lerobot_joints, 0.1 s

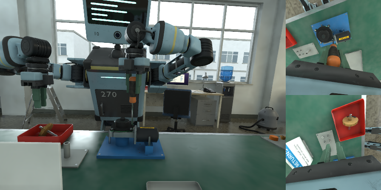R joints 129 56 -83 120 -79 100 -24, 434 -253 187, 1 0 -100, -100 2 -1, 19. L joints 143 30 -89 107 113 -96 48, 438 101 253, -1 0 -100, 51 86 0, 29. Torso joints 369. Base. Camera 995 107 318, -99 6 -15, 5 100 4
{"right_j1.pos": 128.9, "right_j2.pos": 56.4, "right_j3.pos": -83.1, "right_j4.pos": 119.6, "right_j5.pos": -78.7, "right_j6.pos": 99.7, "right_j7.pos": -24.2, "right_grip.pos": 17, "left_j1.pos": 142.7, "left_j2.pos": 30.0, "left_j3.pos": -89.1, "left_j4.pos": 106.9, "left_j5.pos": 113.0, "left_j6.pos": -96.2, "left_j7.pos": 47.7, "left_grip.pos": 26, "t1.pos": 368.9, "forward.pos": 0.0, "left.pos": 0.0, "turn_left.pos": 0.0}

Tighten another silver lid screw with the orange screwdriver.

{"right_j1.pos": 128.8, "right_j2.pos": 56.4, "right_j3.pos": -83.2, "right_j4.pos": 119.6, "right_j5.pos": -78.8, "right_j6.pos": 99.7, "right_j7.pos": -24.2, "right_grip.pos": 17, "left_j1.pos": 145.3, "left_j2.pos": 29.8, "left_j3.pos": -92.1, "left_j4.pos": 107.2, "left_j5.pos": 114.5, "left_j6.pos": -93.9, "left_j7.pos": 76.3, "left_grip.pos": 0, "t1.pos": 369.1, "forward.pos": -0.1, "left.pos": 0.2, "turn_left.pos": 0.0}
